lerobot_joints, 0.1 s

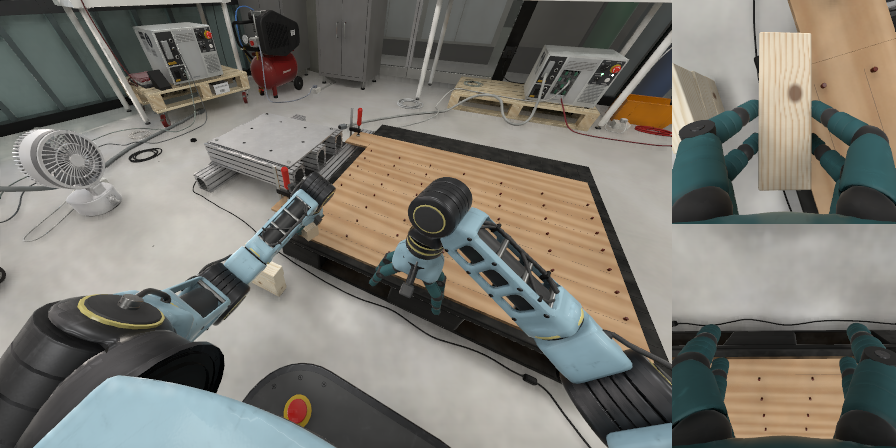R joints 61 6 -61 96 61 -115 -14, 410 28 182, 0 0 -100, 0 100 0, 112, tips 19 -66 131, 19 66 131, -19 66 131, -19 -66 131. L joints 28 26 -15 89 4 -103 169, 542 387 82, 19 43 -88, 95 -31 5, 39, tips 19 28 130, 19 -27 131, -19 -27 131, -19 28 131. Torso joints 55. Camera 124 39 620, 62 33 -71, 47 -88 0
{"right_j1.pos": 61.4, "right_j2.pos": 5.8, "right_j3.pos": -61.4, "right_j4.pos": 96.0, "right_j5.pos": 61.4, "right_j6.pos": -115.2, "right_j7.pos": -13.8, "right_grip.pos": 100, "right_thumb_x.pos": 18.6, "right_thumb_y.pos": -65.8, "right_thumb_z.pos": 131.2, "right_index_x.pos": 18.6, "right_index_y.pos": 65.7, "right_index_z.pos": 131.2, "right_middle_x.pos": -18.6, "right_middle_y.pos": 65.7, "right_middle_z.pos": 131.2, "right_ring_x.pos": -18.6, "right_ring_y.pos": -65.7, "right_ring_z.pos": 131.2, "left_j1.pos": 27.8, "left_j2.pos": 26.2, "left_j3.pos": -15.3, "left_j4.pos": 89.4, "left_j5.pos": 3.8, "left_j6.pos": -103.0, "left_j7.pos": 168.5, "left_grip.pos": 35, "left_thumb_x.pos": 18.6, "left_thumb_y.pos": 28.3, "left_thumb_z.pos": 130.2, "left_index_x.pos": 18.6, "left_index_y.pos": -27.0, "left_index_z.pos": 130.6, "left_middle_x.pos": -18.6, "left_middle_y.pos": -27.4, "left_middle_z.pos": 130.6, "left_ring_x.pos": -18.6, "left_ring_y.pos": 28.0, "left_ring_z.pos": 130.7, "t1.pos": 54.6}

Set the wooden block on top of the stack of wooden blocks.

{"right_j1.pos": 61.5, "right_j2.pos": 5.8, "right_j3.pos": -61.4, "right_j4.pos": 96.0, "right_j5.pos": 61.4, "right_j6.pos": -115.3, "right_j7.pos": -13.8, "right_grip.pos": 100, "right_thumb_x.pos": 18.6, "right_thumb_y.pos": -65.8, "right_thumb_z.pos": 131.2, "right_index_x.pos": 18.6, "right_index_y.pos": 65.7, "right_index_z.pos": 131.2, "right_middle_x.pos": -18.6, "right_middle_y.pos": 65.7, "right_middle_z.pos": 131.2, "right_ring_x.pos": -18.6, "right_ring_y.pos": -65.7, "right_ring_z.pos": 131.2, "left_j1.pos": 15.8, "left_j2.pos": 23.2, "left_j3.pos": -3.7, "left_j4.pos": 101.5, "left_j5.pos": -4.2, "left_j6.pos": -109.6, "left_j7.pos": 168.2, "left_grip.pos": 22, "left_thumb_x.pos": 18.6, "left_thumb_y.pos": 13.3, "left_thumb_z.pos": 126.5, "left_index_x.pos": 18.6, "left_index_y.pos": -3.2, "left_index_z.pos": 122.7, "left_middle_x.pos": -18.6, "left_middle_y.pos": -3.5, "left_middle_z.pos": 122.7, "left_ring_x.pos": -18.6, "left_ring_y.pos": 3.9, "left_ring_z.pos": 122.8, "t1.pos": 54.2}
